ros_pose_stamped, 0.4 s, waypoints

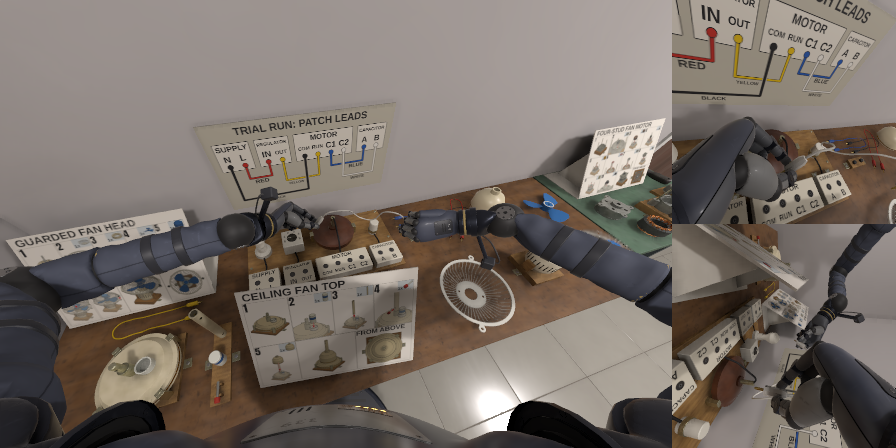R 519 -190 254, 68 40 -61, -43 90 10, 2, tips 15 34 123, 16 56 125, 6 45 63, -11 43 56, -22 42 51. L 529 61 260, 9 -80 -59, -97 -21 14, 0, tips 16 -37 124, 16 -58 126, 7 -45 63, -10 -43 55, -22 -42 51. Base. Head 0 50. Camera 126 0 735, 64 0 -76, 0 -100 0
right_pose: {position: {x: 0.5193, y: -0.1895, z: 0.2542}, orientation: {x: -0.176, y: 0.881, z: 0.141, w: 0.416}}
right_gripper: {position: 0.0016}
right_thumb: {thumb_x: 0.0151, thumb_y: 0.0342, thumb_z: 0.1235}
right_index: {index_x: 0.0160, index_y: 0.0564, index_z: 0.1254}
right_middle: {middle_x: 0.0064, middle_y: 0.0452, middle_z: 0.0625}
right_ring: {ring_x: -0.0105, ring_y: 0.0431, ring_z: 0.0557}
right_little: {little_x: -0.0220, little_y: 0.0418, little_z: 0.0508}
left_pose: {position: {x: 0.5286, y: 0.0613, z: 0.2603}, orientation: {x: 0.714, y: -0.535, z: 0.310, w: 0.328}}
left_gripper: {position: 0.0002}
left_thumb: {thumb_x: 0.0158, thumb_y: -0.0367, thumb_z: 0.1240}
left_index: {index_x: 0.0155, index_y: -0.0584, index_z: 0.1265}
left_middle: {middle_x: 0.0068, middle_y: -0.0453, middle_z: 0.0627}
left_ring: {ring_x: -0.0099, ring_y: -0.0428, ring_z: 0.0555}
left_little: {little_x: -0.0222, little_y: -0.0418, little_z: 0.0505}
base: {forward: 0.0000, left: 0.0000, turn_left: 0.000}
head: {pan: 0.001, tilt: 0.871}

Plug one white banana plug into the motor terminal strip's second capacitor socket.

right_pose: {position: {x: 0.5321, y: -0.1471, z: 0.1925}, orientation: {x: -0.178, y: 0.881, z: 0.139, w: 0.416}}
right_gripper: {position: 0.0005}
right_thumb: {thumb_x: 0.0159, thumb_y: 0.0482, thumb_z: 0.1186}
right_index: {index_x: 0.0189, index_y: 0.0400, index_z: 0.1189}
right_ring: {ring_x: -0.0108, ring_y: 0.0434, ring_z: 0.0554}
right_little: {little_x: -0.0216, little_y: 0.0417, little_z: 0.0508}
left_pose: {position: {x: 0.5817, y: 0.0280, z: 0.2565}, orientation: {x: 0.747, y: -0.479, z: 0.322, w: 0.330}}
left_gripper: {position: 0.0000}
left_thumb: {thumb_x: 0.0180, thumb_y: -0.0540, thumb_z: 0.1179}
left_index: {index_x: 0.0186, index_y: -0.0395, index_z: 0.1195}
left_middle: {middle_x: 0.0067, middle_y: -0.0444, middle_z: 0.0626}
left_ring: {ring_x: -0.0100, ring_y: -0.0430, ring_z: 0.0553}
left_little: {little_x: -0.0219, little_y: -0.0418, little_z: 0.0505}
head: {pan: 0.001, tilt: 0.870}
